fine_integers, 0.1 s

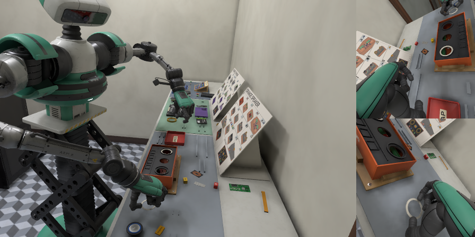R 456 -226 822, 0 0 -100, 71 70 1, 24, tips 16 19 106, 16 74 108, 6 44 67, -10 40 60, -21 39 54. L 406 214 930, 0 0 -100, -76 64 0, 30, tips 16 -16 107, 16 -78 108, 7 -43 74, -10 -40 66, -22 -39 60. Base. Camera 704 -752 1347, -28 88 -37, 94 33 5
45636,-22589,82210,12108,28957,72,2440,1621,1948,10646,1635,7406,10770,608,4370,6744,-953,3989,5954,-2103,3923,5417,40612,21362,93011,-13244,28479,11,2987,1599,-1584,10695,1626,-7797,10779,653,-4345,7405,-1007,-3985,6593,-2163,-3867,5989,0,0,0

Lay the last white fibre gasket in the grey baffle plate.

45646,-22588,84077,12112,28974,66,968,1622,2224,10581,1670,6988,10658,608,4369,6521,-957,4099,5829,-2075,4058,5276,40620,21335,92991,-13244,28479,12,3033,1591,-1568,10691,1574,-7754,10745,654,-4379,7350,-1012,-3975,6590,-2123,-3861,5936,-5,4,1
